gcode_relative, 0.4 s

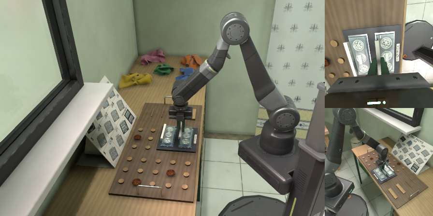R 354 334 79, 0 0 -100, -58 -82 0, 10. Base. Camera -664 884 938, 77 -35 -53, -44 -90 -5

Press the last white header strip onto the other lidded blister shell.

G91 G1 X-0.1 Y0.2 Z-19.5 A0.0 B0.0 C0.0 S0.0
